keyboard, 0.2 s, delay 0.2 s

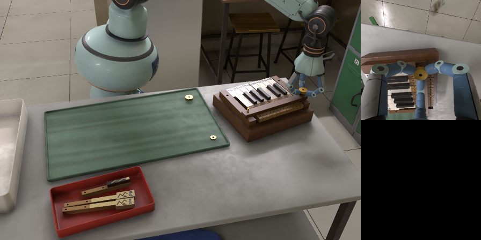R 408 725 1046, 0 100 0, -15 0 -99, 22, tips 0 -20 131, 17 8 132, -16 9 132. Base. Camera 818, 1 63 78, 100 -1 0

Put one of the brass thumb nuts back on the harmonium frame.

> e23 x15
